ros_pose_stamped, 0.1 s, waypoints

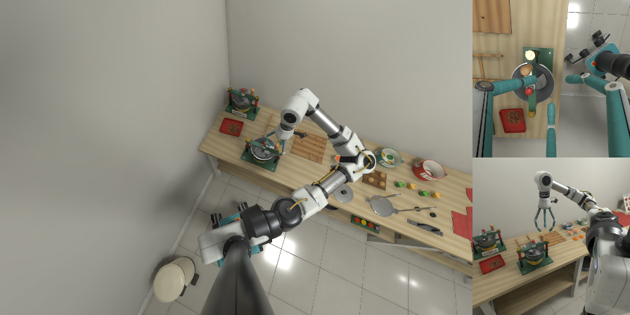R 346 -353 1140, 1 -1 -100, -35 94 -1, 59, tips 0 -36 199, 31 18 199, -31 18 199. Camera 47 -30 1891, 38 -12 -92, -32 -95 0
pose: {position: {x: 0.3455, y: -0.3528, z: 1.1401}, orientation: {x: -0.175, y: 0.984, z: -0.005, w: 0.003}}
gripper: {position: 0.0587}
thumb: {thumb_x: 0.0000, thumb_y: -0.0358, thumb_z: 0.1995}
index: {index_x: 0.0312, index_y: 0.0179, index_z: 0.1994}
middle: {middle_x: -0.0307, middle_y: 0.0177, middle_z: 0.1995}

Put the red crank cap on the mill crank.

pose: {position: {x: 0.3078, y: -0.3521, z: 1.1480}, orientation: {x: -0.176, y: 0.984, z: -0.001, w: 0.000}}
gripper: {position: 0.0593}
thumb: {thumb_x: 0.0000, thumb_y: -0.0362, thumb_z: 0.1995}
index: {index_x: 0.0317, index_y: 0.0183, index_z: 0.1994}
middle: {middle_x: -0.0316, middle_y: 0.0181, middle_z: 0.1996}
